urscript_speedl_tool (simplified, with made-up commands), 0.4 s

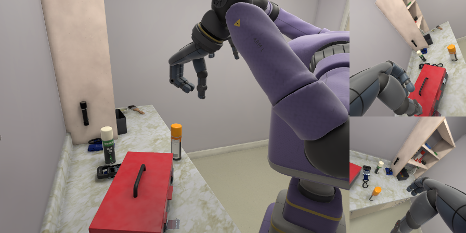R 190 116 919, 0 100 0, -85 0 53, 83, tips 17 -11 104, 26 92 107, 7 92 107. L 27 144 519, 0 100 0, 85 0 -53, 15, tips 17 -2 106, 26 -33 94, 7 -33 94. Camera 573, 0 37 93, 100 0 0

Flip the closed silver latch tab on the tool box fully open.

right: speedl(in_tool([0.000, 0.000, 0.000, 0.00, 0.00, 0.00]), a=5)
right: rq_move(0)
right: set_thumb([0.000, 0.000, 0.000])
right: set_index([0.000, 0.000, 0.000])
right: set_middle([0.000, 0.000, 0.000])
left: speedl(in_tool([-0.006, -0.068, 0.079, 0.15, -0.05, -0.18]), a=5)
left: rq_move(208)
left: set_thumb([0.000, 0.000, 0.000])
left: set_index([0.000, 0.000, 0.000])
left: set_middle([0.000, 0.000, 0.000])
